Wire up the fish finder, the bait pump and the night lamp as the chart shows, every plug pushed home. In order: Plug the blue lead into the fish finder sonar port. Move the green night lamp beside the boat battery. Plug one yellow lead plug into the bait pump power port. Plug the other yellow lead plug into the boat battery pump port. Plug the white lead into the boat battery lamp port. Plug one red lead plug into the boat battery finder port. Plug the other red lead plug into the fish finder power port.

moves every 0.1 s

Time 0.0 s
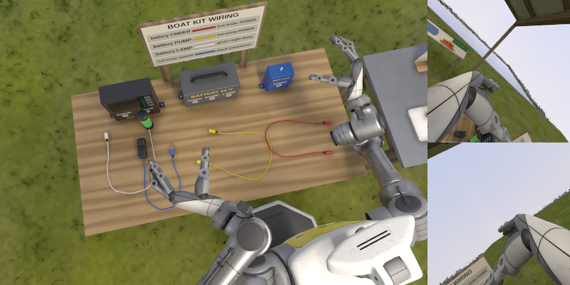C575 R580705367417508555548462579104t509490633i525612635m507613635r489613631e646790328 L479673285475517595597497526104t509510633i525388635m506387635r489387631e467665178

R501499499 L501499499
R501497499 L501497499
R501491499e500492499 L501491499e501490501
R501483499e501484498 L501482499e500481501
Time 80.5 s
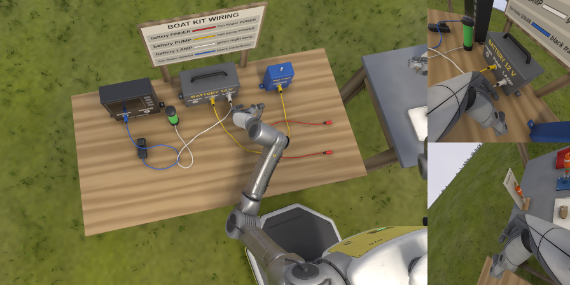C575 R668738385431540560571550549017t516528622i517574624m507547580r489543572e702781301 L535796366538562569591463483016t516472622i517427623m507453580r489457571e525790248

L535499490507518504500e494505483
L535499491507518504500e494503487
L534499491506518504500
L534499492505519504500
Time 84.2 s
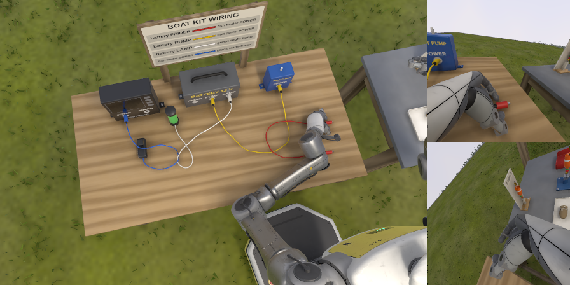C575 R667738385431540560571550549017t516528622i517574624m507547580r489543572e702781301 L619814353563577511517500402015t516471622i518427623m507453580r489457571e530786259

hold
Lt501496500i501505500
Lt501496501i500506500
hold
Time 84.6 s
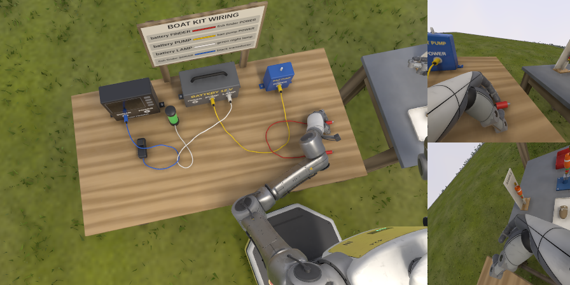C575 R668738385431540560571550549017t516528622i517574624m507547580r489543572e702781301 L619814353563577511518500402006t517467622i519434624m507453580r489457571e530786259

Lt500496501i500505500
Lt501495500i501505500
Lt501495500i501503500
Lt501489496i502511494m500500498r500500498
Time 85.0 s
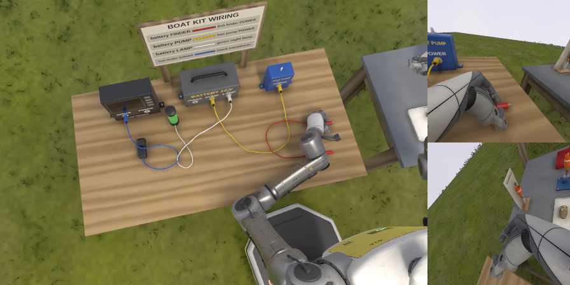C575 R667738385431540560571550549017t516528622i517574624m507547580r489543572e702781301 L619814353563577511518500402003t517464622i519437625m507453580r489457571e530786259

Lt502479491i504521487m500500497r500500497
Lt504469485i507530479m500500496r500500497
Lt503470486i506528480m500500496r500500497
Lt503470486m500500497r500500497
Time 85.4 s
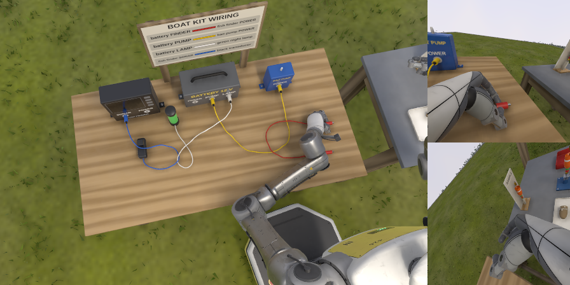C575 R667738385431540560571550549017t516528622i517574624m507547580r489543572e702781301 L619814353563577511518500402001t518463621i519439623m507453575r489457567e530786259

Lt503470486i506527481m500500497r500500497
Lt504470486m500500497r500500497
Lt504470486m500500497r500499497
L498499499t504470486m500500497r500499497
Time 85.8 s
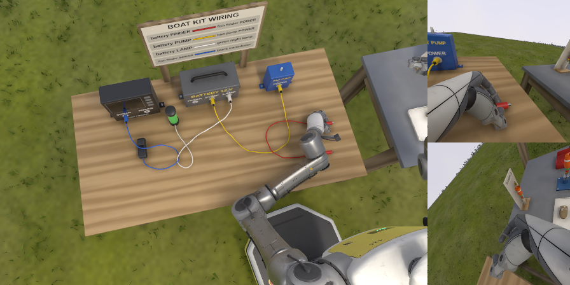C575 R667738385431540560571550549017t516528622i517574624m507547580r489543572e702781301 L619814353563577511518500402000t518463621i519439623m507453572r489456564e530786259

L497490499500499500500t503470486m500500497
L493479499500498500500t503470486m500499497r500499498
L480472498500493498500t503475489i505524485r500499498
L465472498500488496500t502480492i504519489m500499498r500499498e485501489
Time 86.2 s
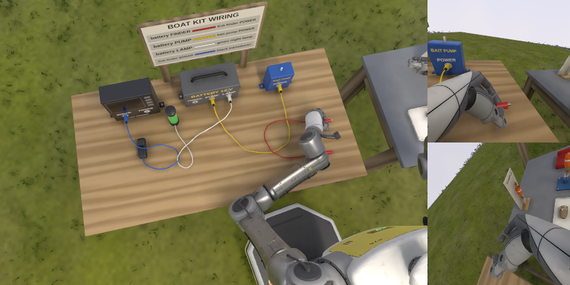C575 R668738386431540560571550549017t516528622i517574624m507547580r489543572e702781301 L613806354564576516525499403001t518463621i519439623m507452568r489455561e528785258

L454478497500484496500t501483494i503516491m500499498r500499498e483504482
L449484497500482495500t502480492i504519488r500498499e486507477
L447488498500481495500t503477490i505522486m500499500e489508475
L447490498500481496500t503474489i505525484e491508476
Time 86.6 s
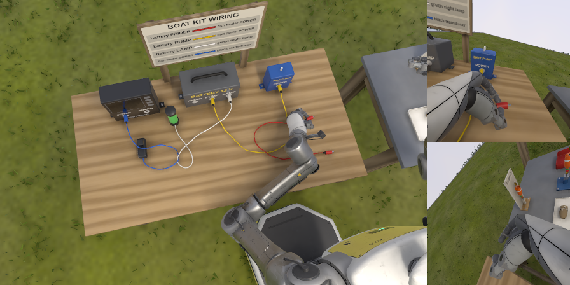C575 R667738385431540560571550549017t516528622i517574624m507547580r489543572e702781301 L592799354562571532549497413002t518463622i519439623m507451567r489453559e522788249

L447492498500481496500t503471486i506527481r500500501e493507478
L447494498500481497500t503470485i506528480e494507479
L446495498500481498500t503470485e496505482
L446496498500480498500t503470485e497505484
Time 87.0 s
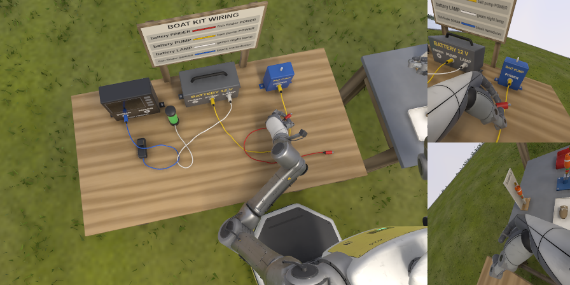C575 R667738385431540560571550549017t516528622i517574624m507547580r489543572e702781301 L569796354555569548570494429001t518463621i520439623m507451567r489453560e519791240

L446498498500480498500t503470485e498504487
L446499498499480498500t503470485e499503489
L446499498499480498500t503470485e499502492
L447500498499480499500t503470485e499501495
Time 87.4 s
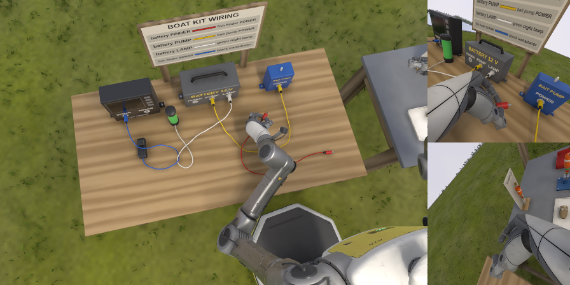C575 R667738385431540560571550549017t516528622i517574624m507547580r489543572e702781301 L546796354541568561587490452001t518463621i520439623m507451567r489453560e518792234

L446501499499480499500t503470485e499500499
L446501499498480499500t503470485e499499502
L446502499497480499500t503470485e499498505
L446503499497481499500t503470485e499497508
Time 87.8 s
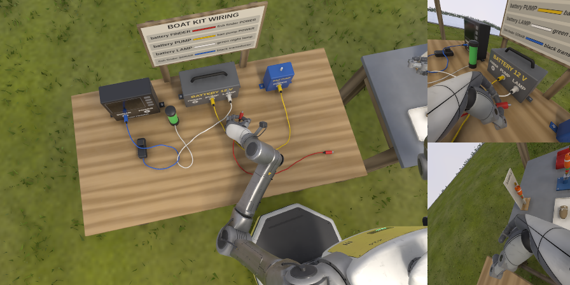C575 R667738385431540560571550549017t516528622i517574624m507547580r489543572e702781301 L526796354527569568596488475001t518463621i520439623m507451567r489453560e517792234

L446504499496481499500t504470485e498496510
L446504500496480499500t504470485e497494514
L447504501495480499500t504470485e497492518
L447506502494481499500t504470485e496490520
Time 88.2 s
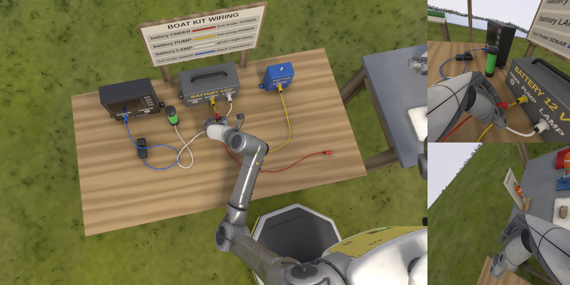C575 R667738385431540560571550549017t516528622i517574624m507547580r489543572e702781301 L499799354507573568599484506001t518463621i520439623m507451567r489453560e515789238

L449507505495482498500t504470485e496488523
L454509509496484498500t504470485e496487526
L467509514497489499500t504470485
L481508517498495500500t504470485
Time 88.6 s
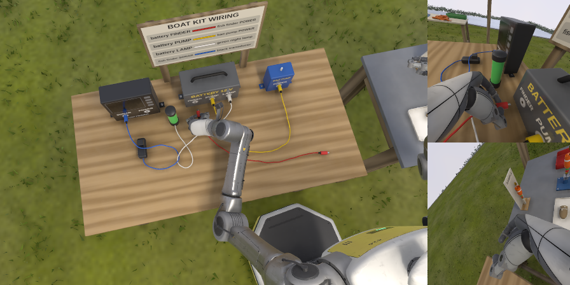C575 R667738385431540560572550549017t516528622i517574624m507547580r489543572e702781301 L483803358498576564595483524001t518463621i520439623m507451567r489453560e513785247

L492504512499498500500t504470485
Lt504470485
L500499499t503472487i505526482
Lt502477491i504522487m500500499r500500499
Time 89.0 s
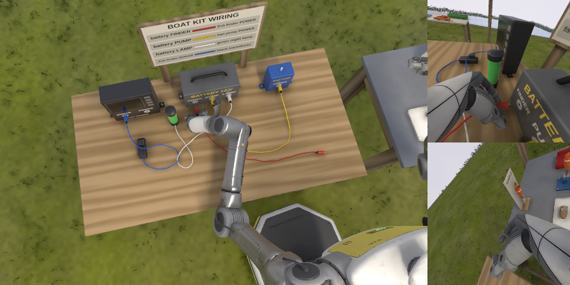C575 R667738385431540560571550549017t516528622i517574624m507547580r489543571e702781301 L481804361496577564595483526001t518463622i520439623m507451567r489453560e514783251

L500500499t502483494i503517491r499499498
Lt501486495i502514493r500500499
L500500500t501486495
Lt501486495m500500501
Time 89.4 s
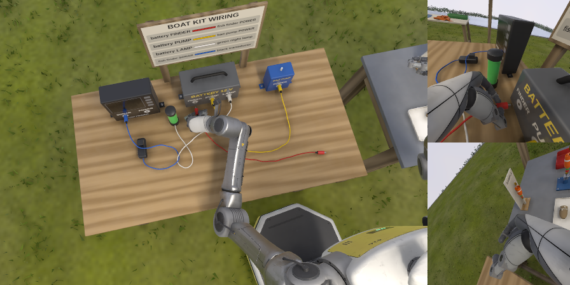C575 R667738385431540560571550549017t516528622i517574624m507547580r489543571e702781301 L481804362496577564595483526002t517463622i519439624m507451566r489453559e514783251

Lt501485495r500500501
Lt501485495
Lt501485495
L500500499t501485494
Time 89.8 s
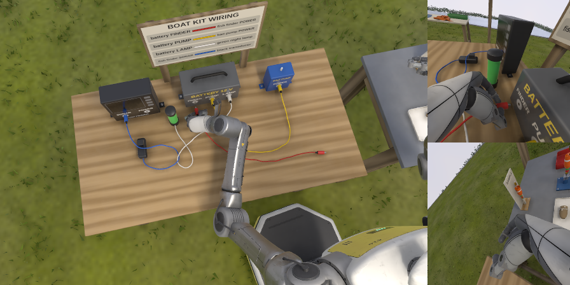C575 R667738385431540560571550549017t516528622i517574624m507547580r489543572e702781301 L481804362496577564595483526002t517463622i519439624m507451567r489453560e514783251

L500500500t501485494
L500499502t501485494
L500499504t501485495
L499499504t501485495
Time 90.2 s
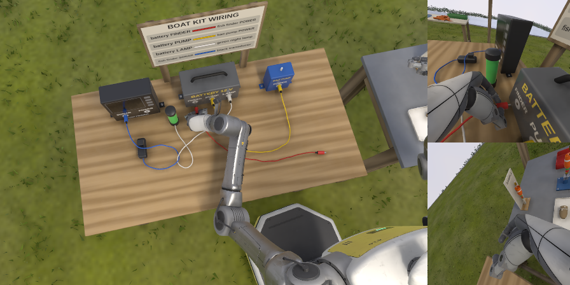C575 R667738385431540560571550549017t516528622i517574624m507547580r489543572e702781301 L481804363496577564595483526002t517463622i519439624m507451567r489453560e514783252

L499499504500501500500t501485495
L499499504t501485494
L499499504t501485494
L499499504t501485494
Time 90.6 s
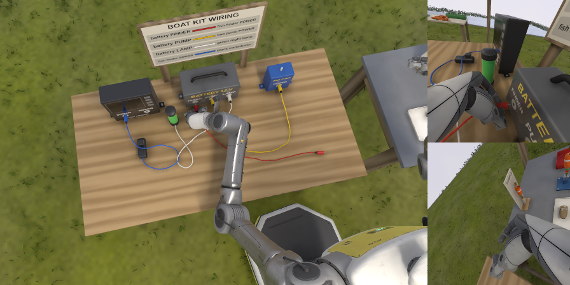C575 R667738385431540560571550549017t516528622i517574624m507547580r489543572e702781301 L481804365497577564595483525002t517463622i519439624m507451567r489453560e514782254

L499499504t501485494
L499499504t501485495
L499499504t501485495
L499499504t501485495
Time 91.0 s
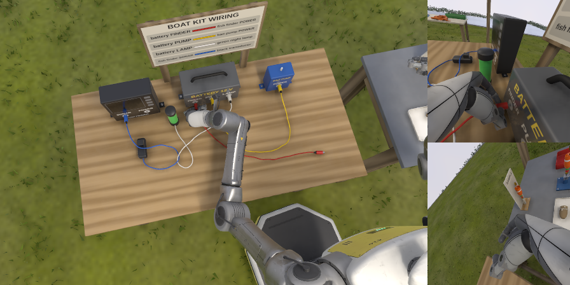C575 R667738385431540560571550549017t516528622i517574624m507547580r489543572e702781301 L480804367497577564595483525002t517463622i519439624m507451567r489453560e515781256

L499499504t501484494i503516491
Lt501481492i504518489r500501500
L500499503t502478491i503521487
L500499504t502475488i501523485
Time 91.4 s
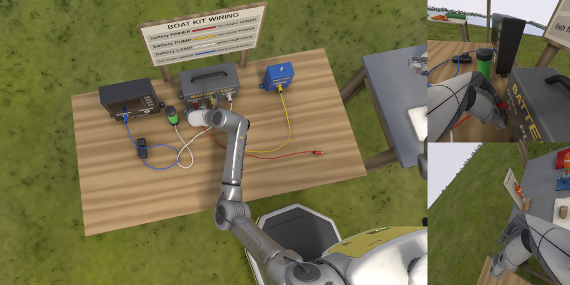C575 R667738385431540560571550549017t516528622i517574624m507547580r489543572e702781301 L480804368497577564595483525001t517463622i519440623m507451567r489454560e515780257

Lt503472487i505525484
L499500503t503470485i506527482
L499500504t503470485
L499499505t503470485
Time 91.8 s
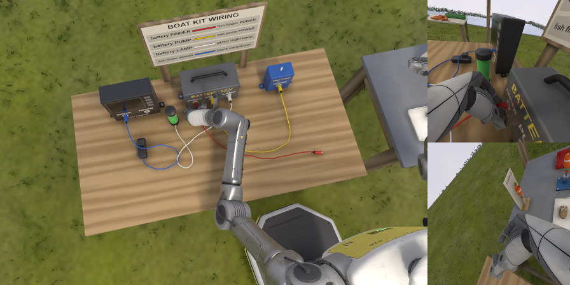C575 R667738385431540560571550549017t516528622i517574624m507547580r489543571e702781301 L480804368497577564595483525001t518463622i519440623m507451567r489454560e515780257

L498499506t503470485
L498499507t503470485
L498500507t503470485
L498500506t503470485
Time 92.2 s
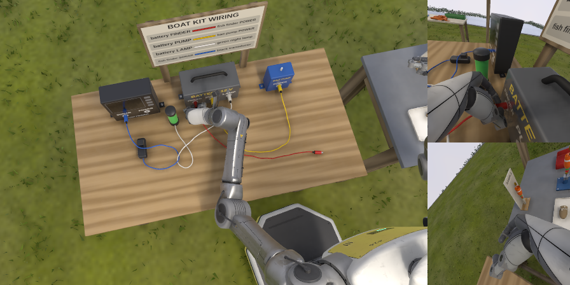C575 R667738385431540560571550549017t516528622i517574624m507547580r489543572e702781301 L480804370497577564595483525001t518463622i519440623m507451567r489454560e515779258

L498500507t504470486
Lt504470486i506526482
Lt503470486
Lt503470486
Lt504470486
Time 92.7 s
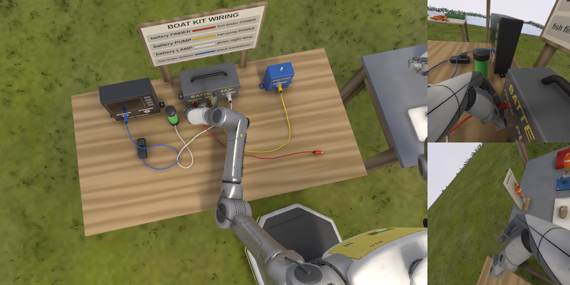C575 R667738385431540560571550549017t516528622i517574624m507547580r489543572e702781301 L480804370497577564595483525001t517463622i519440622m507451567r489454560e515779259

L499500504t502484494i503515492
L500500500t500499500i500501500
L500500499t500501500i500499500
L500500499
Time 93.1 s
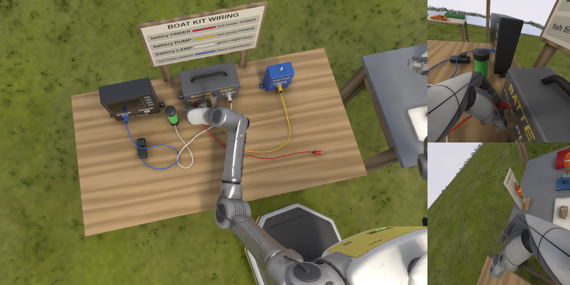C575 R667738386431540560572550549017t516528622i517574624m507547580r489543572e702781301 L480804370497577564595483525004t517465622i519438623m507451567r489454560e515779258

Lt500501500
Li500500499
Lt499504500i499496500m500500501r500500501
Lt498509500i498489500m500501506r500502505
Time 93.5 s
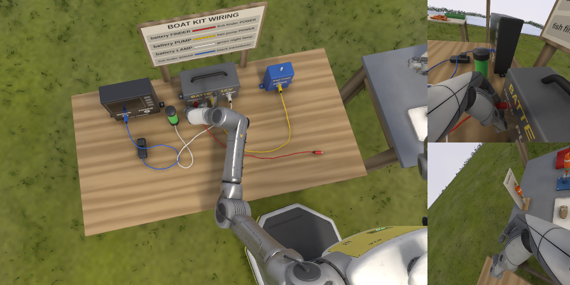C575 R667738385431540560572550549017t516528622i517574624m507547580r489543572e702781301 L480805370497577564595483525009t517468622i519435622m507451568r489454560e515779258

L501494495i498488501m500502508r500503507e496498498
L502485489501501500500t499504501i499493501m499502508r500503507
L509480482503505501500t500499501i500499501m499500506r500501506
L521482477505510502500t500498500m500500504
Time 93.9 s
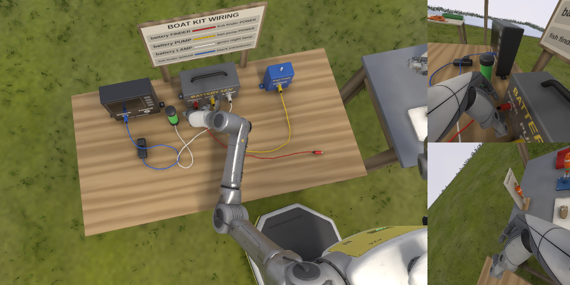C575 R667738385431540560571550549017t516528622i517574624m507547580r489543572e702781301 L483799365499575566597483520017t516473623i518426624m507453578r489457569e513781254

L530487476506515502500m500500503
L535492479508517502500r500500501e495515463
L537497482508518502500
L537500483508519501500
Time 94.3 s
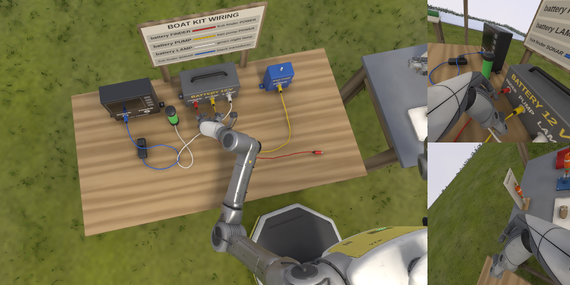C575 R667738385431540560571550549017t516528622i517574624m507547580r489543572e702781301 L498796357513568572599486495016t516472622i518427624m507453580r489457571e512788238

L538500483508519501500
L538500483507519500500e494506468
L538500483505520500500e491502471
L538500483505520500500e490499474
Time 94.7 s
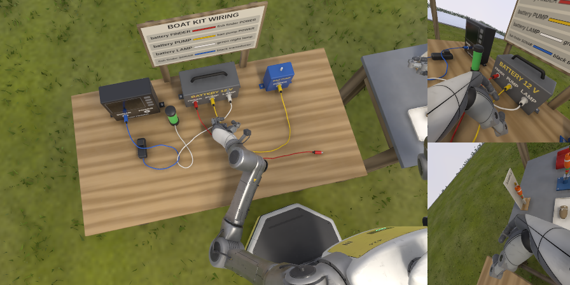C575 R667738385431540560571550549017t516528622i517574624m507547580r489543572e702781301 L515795350533563571594489467016t516472622i518427624m507453580r489457571e510791225

L539499484504520500500
L539499484503520500500
L538500484502521500500
L538500484502521501500
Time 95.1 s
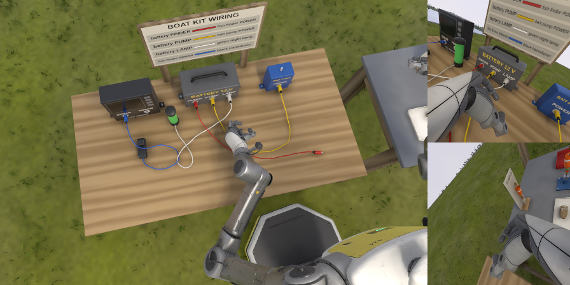C575 R667738385431540560571550549017t516528622i517574624m507547580r489543572e702781301 L530795344549560563583491444016t516472622i518427624m507453580r489457571e506789216

L538499484502520501500e482489492
L539499484501520501500
L539499485501521501500
L538499485501521502500
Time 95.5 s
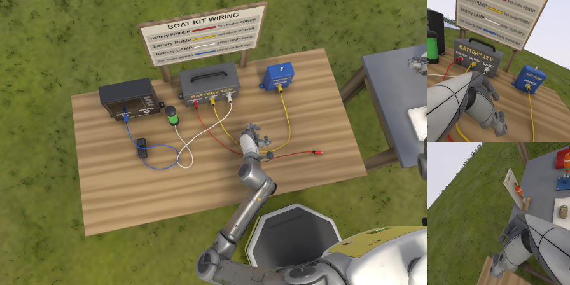C575 R667738385431540560571550549017t516528622i517574624m507547580r489543572e702781301 L550795337565561546561494421016t516472622i518427624m507453580r489457571e500785214

L538499485500521502500
L539499485500520502500
L539499485500520502500
L539498485501520503500e483482521
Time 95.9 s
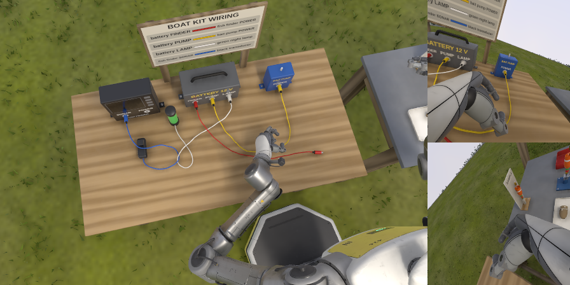C575 R667738385431540560572550549017t516528622i517574624m507547580r489543572e702781301 L564795331572563529540496408016t516472622i518427624m507453580r489457571e494780218

L539499486501520504500e484481525
L539500486501520504500e489483528
L540502486500520505500e495487530
L541506487500519506500e501491531
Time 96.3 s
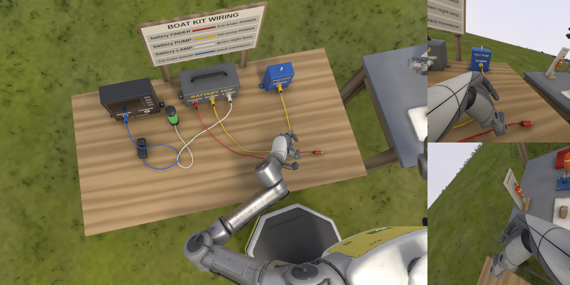C575 R667738385431540560572550549017t516528622i517574624m507547580r489543572e702781301 L583796323573568506509499400016t516472622i518427624m507453580r489457571e490774228

L537511489501515506500e507498527
L528516493501508505500e512505518
L517514497500503503500e511507510
L507507499e506503505
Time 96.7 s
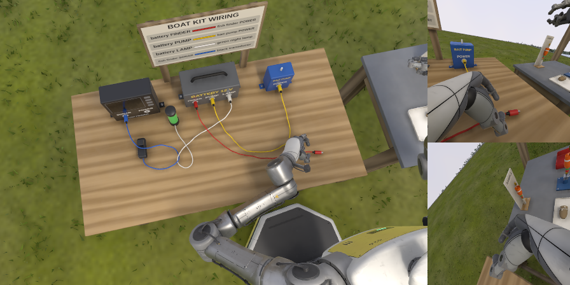C575 R667738385431540560571550549017t516528622i517574624m507547580r489543572e702781301 L594802321569573499499500400016t516472622i518427624m507453580r489457571e494776235

Le501500502
hold
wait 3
L500498498
hold
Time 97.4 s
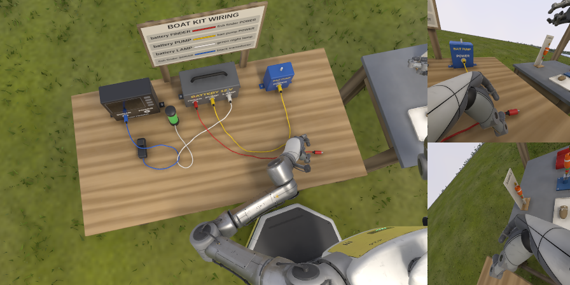C575 R667738385431540560571550549017t516528622i517574624m507547580r489543571e702781301 L594802321569573499499500400016t516472622i518427624m507453580r489457571e494776235

hold
hold
L508505500500501502500
L516511500500502504500
L520515500500502504500
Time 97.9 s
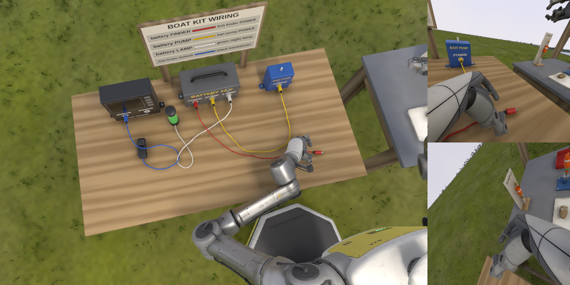C575 R667738385431540560572550549017t516528622i517574624m507547580r489543571e702781301 L597805321567574498497500400016t516472622i518427624m507453580r489457571e497778237

L519517500501502503500
L515516499501501502500
L511515498500501501500
L507513498
